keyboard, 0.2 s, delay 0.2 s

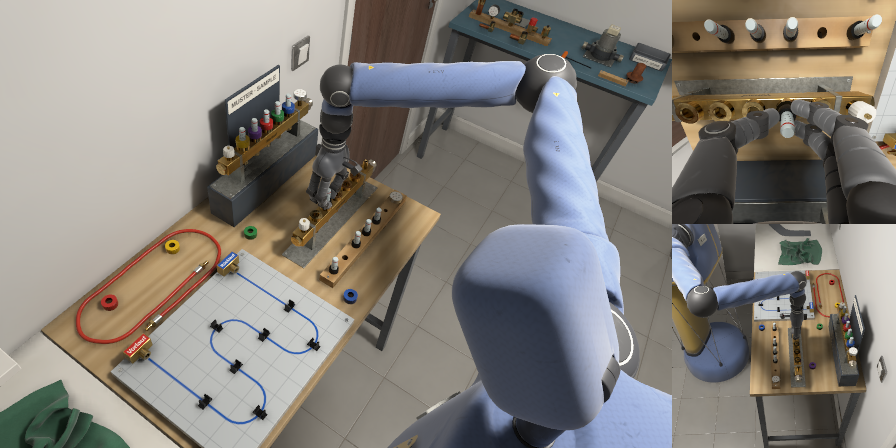R 70 983 969, 1 100 0, -63 0 -78, 13, tips 0 -17 175, 15 18 178, -15 17 178. Camera 1118, 7 75 66, 100 -9 0

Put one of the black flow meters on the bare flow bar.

> d1 r1 s1 e20 x12
